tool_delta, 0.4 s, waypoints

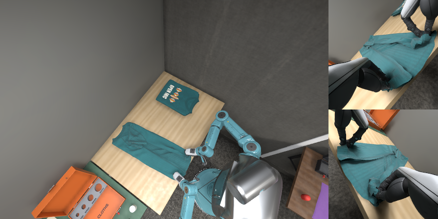R 176 1352 225, 0 100 0, -97 0 23, 0, tips 15 38 125, 21 52 126, 6 53 126. L 81 1352 54, 0 100 0, 75 0 -67, 0, tips 16 -39 126, 22 -53 126, 6 -50 125. Base. Camera 1385, -2 91 42, 100 2 0

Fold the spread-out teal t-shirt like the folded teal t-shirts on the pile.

R497509469500500500500t506544474i497471484m499483491 L498491469500500500500t505456474i496531483m498513492 B500500500
